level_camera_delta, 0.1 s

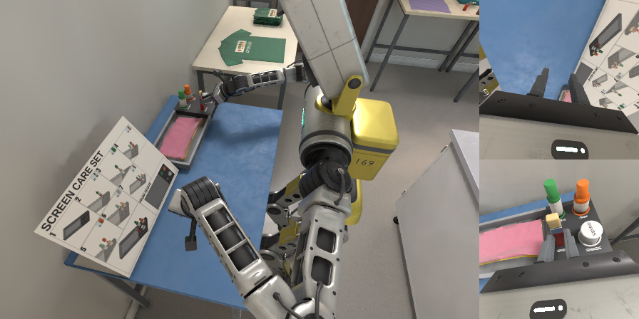R -164 753 983, -82 55 18, 21 0 98, 19. L -126 630 322, -24 93 26, -93 -30 21, 40. Base. Camera 839, 0 77 64, 100 0 0

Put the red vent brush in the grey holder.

R500505500500500500481 B500500500
